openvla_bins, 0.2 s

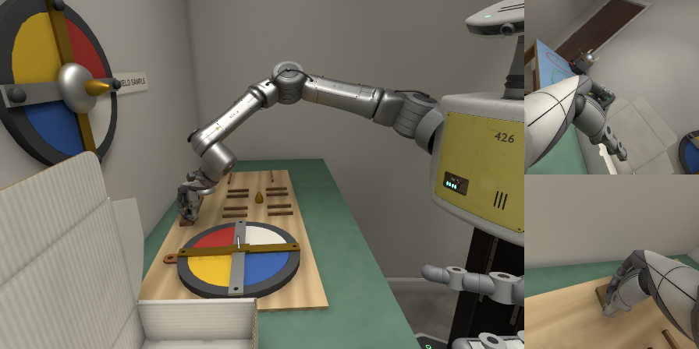R -233 133 910, -15 97 20, -71 -25 66, 7, tips 17 34 122, 19 67 123, 7 47 73, -11 44 65. L 165 115 258, -94 -10 31, 33 -25 91, 104, tips 9 10 133, 25 -112 135, 6 -113 135, -11 -113 131. Base. Camera 452, -4 -94 -34

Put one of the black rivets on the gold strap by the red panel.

128 122 125 128 128 128 0 128 128 128 128 128 128 128 129 127 128 128 128 128 128 128 128 128 128 255 128 128 128 128 128 128 128 128 128 128 128 128 128 128 128
